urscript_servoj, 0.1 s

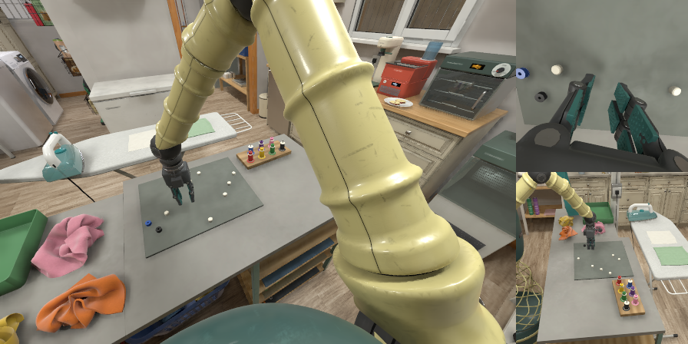R joints 137 -4 29 104 -28 -39 50, 687 52 87, 1 0 -100, -5 -100 0, 33. Torso joints 569. Base. Camera 129 -32 627, 71 -28 -65, -37 -93 0
servoj([2.3884, -0.0654, 0.5025, 1.8171, -0.4925, -0.6720, 0.8669])
rq_move(179)
set_torso([0.569])
set_base([0.000, 0.000, 0.0000])

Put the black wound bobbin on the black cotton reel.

servoj([2.3905, -0.1346, 0.5433, 1.8193, -0.4657, -0.6506, 0.9232])
set_base([0.000, 0.000, 0.0001])
